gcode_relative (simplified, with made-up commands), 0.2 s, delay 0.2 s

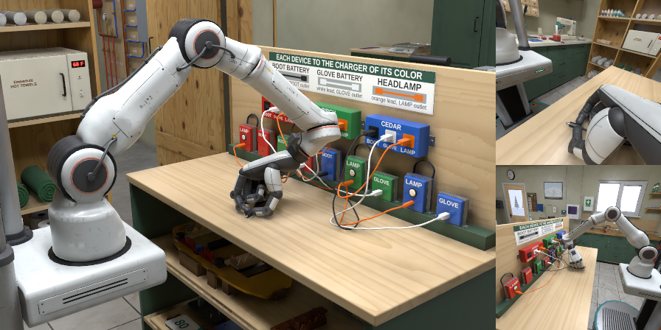R 493 23 -3, -41 -15 -90, -38 93 2, 0, tips 26 51 153, 26 77 156, 9 62 91, -14 59 81, -31 59 73. Base. Camera -312 -1111 570, 55 78 -30, 81 -58 -2

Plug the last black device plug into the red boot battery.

G91 G1 X-3.5 Y4.9 Z11.2 A-0.2 B-0.3 C-2.2 S0.2
M100 (thumb) 0.5 6.6 -4.1
M100 (index) 1.0 -6.1 -4.4
M100 (middle) 0.0 0.9 -0.4
M100 (ring) 0.2 1.0 -0.4
